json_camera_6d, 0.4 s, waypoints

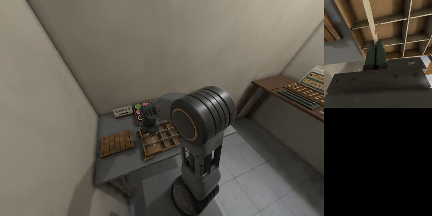R -68 154 657, -1 72 69, 94 -23 25, 1. Camera 662, 0 -72 -70
{"arm": {"position": [-0.068, 0.154, 0.657], "rotation": [-0.338, -0.656, 0.675, 0.941, -0.229, 0.248], "gripper": 0.001}}

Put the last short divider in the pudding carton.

{"arm": {"position": [-0.062, 0.160, 0.665], "rotation": [-0.339, -0.655, 0.676, 0.941, -0.235, 0.244], "gripper": 0.002}}
